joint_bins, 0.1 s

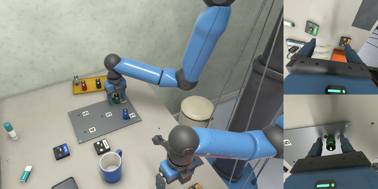R joints 62 3 99 0 -102 -134, 252 -545 29, 0 0 -100, -95 32 0, 58. L joints -36 20 94 0 -114 107, 457 -60 133, 0 -1 -100, -95 32 0, 94. Torso joints 702. Base. Camera 779 92 834, -54 -49 -69, -67 75 0

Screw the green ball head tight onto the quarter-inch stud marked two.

128 128 128 128 128 86 156 128 128 128 128 128 128 255 128 128 128 128
